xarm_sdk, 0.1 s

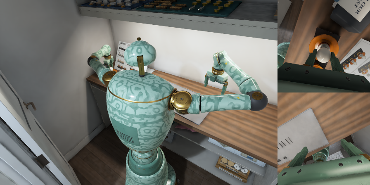R 370 -335 1087, -2 0 -100, -39 -92 1, 110. L 461 643 945, 0 -2 -100, 98 21 -1, 43. Base. Camera -541 -443 1772, 62 48 -63, 54 -83 -10
right.set_servo_cartesian([370.2, -335.2, 1087.2, 179.5, 1.0, -23.0])
right.set_gripper_position(850)
left.set_servo_cartesian([460.9, 642.6, 945.2, -179.5, 1.0, 102.4])
left.set_gripper_position(333)
base.move(0.0, 0.0, 0.0)

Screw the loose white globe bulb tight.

right.set_servo_cartesian([370.2, -335.4, 1087.2, 179.5, 1.0, -23.0])
left.set_servo_cartesian([461.2, 642.7, 945.6, -180.6, 0.8, 74.4])
left.set_gripper_position(287)
base.move(0.0, 0.2, 0.0)
